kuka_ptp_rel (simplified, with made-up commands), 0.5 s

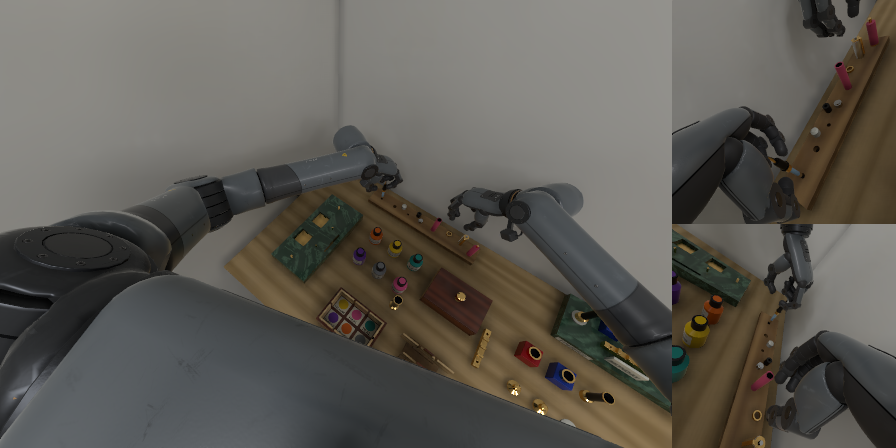R joints 25 51 -40 101 65 -51 -19, 564 -173 127, 1 0 -100, 57 82 0, 26, tips 17 25 123, 25 68 125, 6 68 124, -13 40 67. L joints 38 32 -53 82 52 -46 -4, 623 62 94, 0 1 -100, -66 75 0, 14, tips 17 -26 108, 26 -67 109, 6 -44 75, -13 -40 67. Torso joints 791. Base. Head 20 60. Camera 113 23 728, 47 17 -87, 34 -94 0

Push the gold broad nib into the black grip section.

R: PTP_REL {A1 0.09, A2 -0.07, A3 -0.03, A4 -0.15, A5 0.05, A6 -0.03, A7 -0.06}
R: GRIP(26.8)
L: PTP_REL {A1 -0.14, A2 -0.41, A3 -0.17, A4 -0.73, A5 -0.12, A6 0.69, A7 -0.34}
L: GRIP(13.3)
